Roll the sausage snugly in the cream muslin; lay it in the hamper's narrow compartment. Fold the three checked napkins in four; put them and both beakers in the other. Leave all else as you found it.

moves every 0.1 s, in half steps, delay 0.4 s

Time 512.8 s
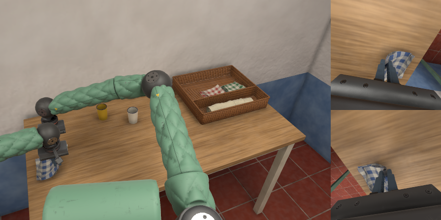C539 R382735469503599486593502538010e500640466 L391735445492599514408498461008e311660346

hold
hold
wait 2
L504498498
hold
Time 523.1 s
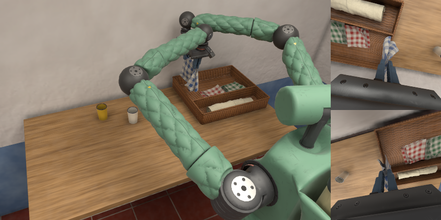C539 R536683601505599487592500540010e650624555 L548683577492599515409499459008e478636466

hold
hold
hold
hold
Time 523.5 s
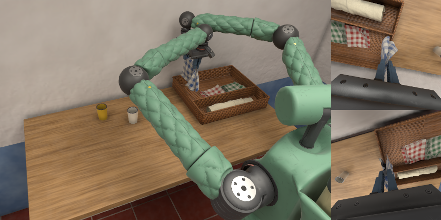C539 R536683601505599487592500540010e650624555 L548683577492599515409499459008e478636466

hold
hold
R506516498 L506516498
R513536499 L514538498
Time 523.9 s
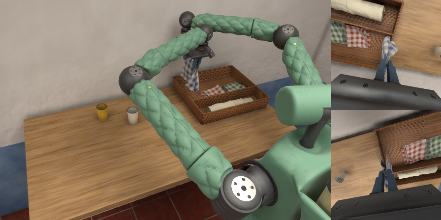C539 R536683601505599487592500540010e650624555 L548683577492599515409499459008e478636466

R520558502 L520558501
R523568504 L520566502e507542521
R520574502503502501500 L520572501500502500500e507544521
R515568500 L515570500e506544519
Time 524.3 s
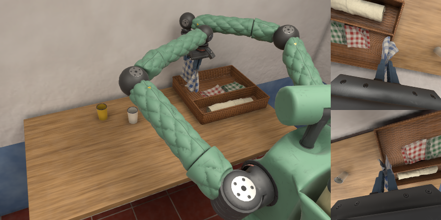C539 R538687601506599487592500540010e651626556 L549688577492599515409499459008e478639467

R510568498 L511568500e506546519
R508566499500500500500 L506566500e506548519
R509560501 L509560501e508546520
R515558505 L514558503e514542523
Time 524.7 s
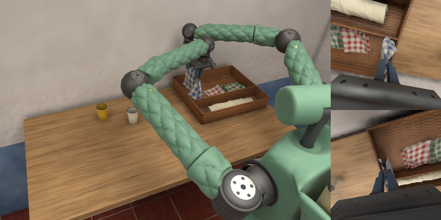C539 R542703602505599488592500540010e656632559 L553703578492599515408499460008e479645470

R525552509 L525550509
R534546514 L534546514
R541542516 L541542516
R541538516 L541538516
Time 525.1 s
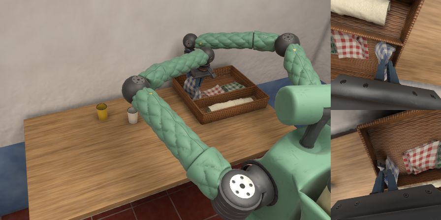C539 R544717603505599488592500540010e658638561 L556717579493599515408499460008e480652473

R541534516 L543538515
R541532516e507528508 L541534516e540530533
R541532516e507528508 L541530516
R539528516e507530508 L538526515
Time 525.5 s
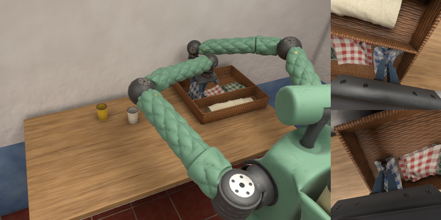C539 R553727607505599488592500539010e664643563 L564727583492599515408499460008e486658479

R537526515e507532508 L538528513
R534522514e505528507 L533524512
R528518510e500526506 L526518511
R522514506e496524506 L523514508
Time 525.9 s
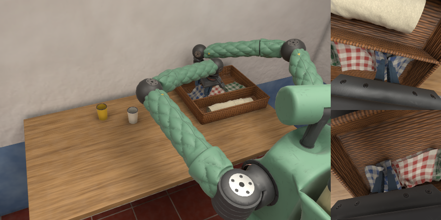C539 R561735611505599488592500540010e670646564 L573735587492599515409499460008e493662484

R517510504e493522505 L518510506
R512506504e489520505 L512506504
R507502501 L506502500
hold
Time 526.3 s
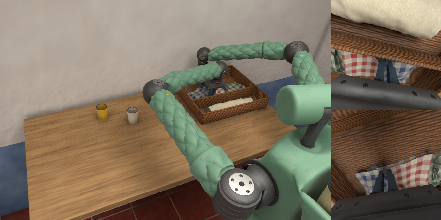C539 R568740614505599488592500540010e674648564 L579740589492599515408499460008e499665488

hold
hold
hold
hold
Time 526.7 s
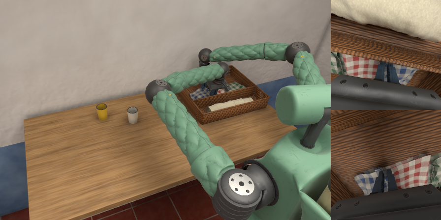C539 R570741614505599488592500540010e675649564 L581741590492599515409499460008e500666489

R501494497
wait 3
R504490498 L504490500
R510482503 L510482503
R518478506 L517478504
R520480507 L522480506
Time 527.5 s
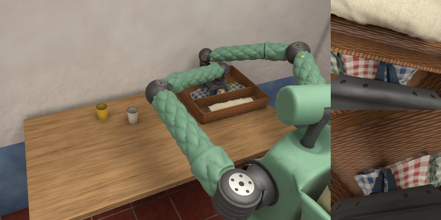C539 R570741614505599488592500540010e676649564 L581741590493599515408499460008e501666489

R523486508 L523486508
R525494509 L523494510
R525500509 L523500508
R520502507 L520502507
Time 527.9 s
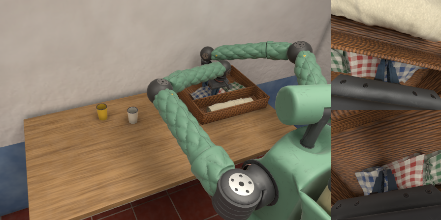C539 R573738616505599488592500540010e679648564 L584738592493599515408499460008e504665490

R515502505 L517502504
R512500504 L514502503
R509498501
hold
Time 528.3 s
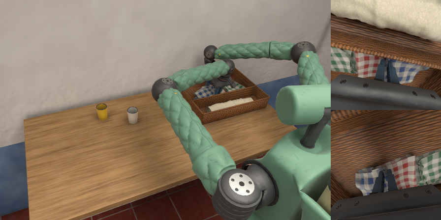C539 R578738618505599488592500540010e682648564 L589738594492599515409499460008e508666493

hold
hold
hold
hold
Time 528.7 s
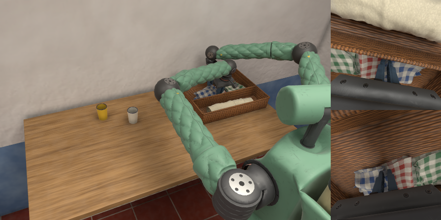C539 R580738619505599488592500540010e684649564 L591739595492599515408499460008e510666494

R491484495 L493484494e505500502
R482470494503500501500 L484470492503500501500
R472454490 L474454489
R467446488503500501500 L468446485503500501500
R460440486504500500500 L460440486503500501500
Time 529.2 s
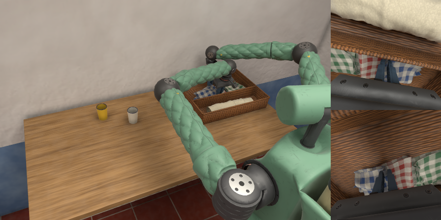C539 R579738619505599488592500540010e683648564 L591738595492599515408499460008e509665493

R457440485505500502500e455482497 L459442484503500501500e474478485
R455442484 L456442483503500503500e475474480
R452440483503500503500 L454438482503500503500e472478479
R449440482 L449440482503500501500e469484478
